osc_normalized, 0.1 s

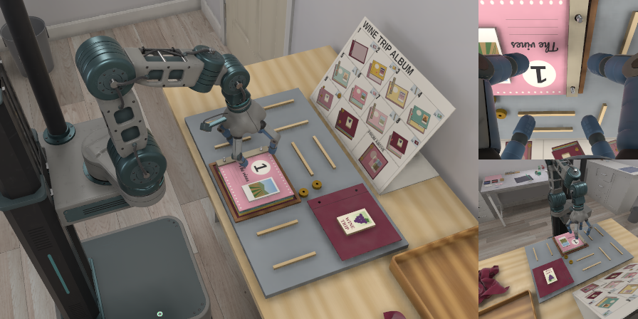R 416 -123 112, 22 2 -97, 68 72 17, 92, tips 0 -56 157, 55 0 157, 0 55 157, -55 0 157. Base. Camera 59 -1006 1111, 23 63 -74, 94 -35 0

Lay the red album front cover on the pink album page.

[0.068, -0.108, 0.011, -0.032, -0.135, -0.006, -0.15, 0.000, 0.000, 0.000, 0.000, 0.000, 0.000, 0.000, 0.000, 0.000, 0.000, 0.000, 0.000, 0.000, 0.000, 0.000]
